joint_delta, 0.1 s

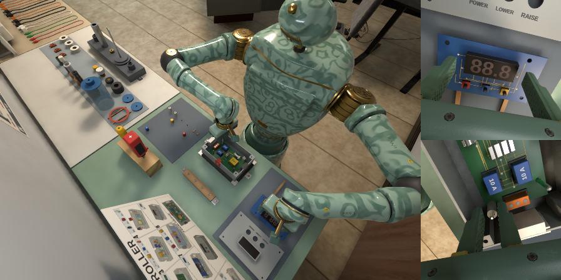R joints 106 25 -95 119 -121 103 -21, 400 -58 907, 0 0 -100, 99 -13 0, 19. L joints 113 53 -107 103 124 -98 78, 513 284 905, 0 1 -100, 0 -100 -1, 86. Torso joints 245. Base. Camera 739 198 1616, -36 -35 -86, -70 72 0

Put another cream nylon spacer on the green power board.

R516501510499515511492507 L500501500501500500500500 B500500500
